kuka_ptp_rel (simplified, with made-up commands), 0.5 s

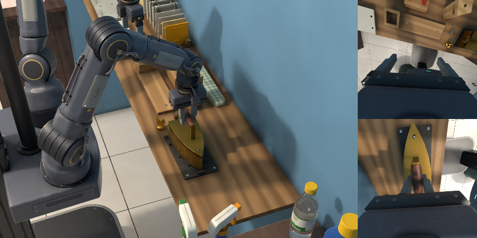R joints -31 33 -23 99 -9 54 109, 466 -138 952, 0 0 -100, -100 4 0, 27. L joints -21 9 -6 97 -19 80 25, 400 200 1103, 0 0 -100, 11 -99 0, 110. Torso joints 508. Base. Camera -12 -1250 2018, 28 70 -66, 93 -38 -1

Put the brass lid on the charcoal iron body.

R: PTP_REL {A1 0.48, A2 1.08, A3 0.08, A4 0.45, A5 0.22, A6 -1.49, A7 -0.14}
R: GRIP(0.0)
L: PTP_REL {A1 0.01, A2 0.05, A3 0.00, A4 -0.07, A5 0.01, A6 0.03, A7 -0.02}
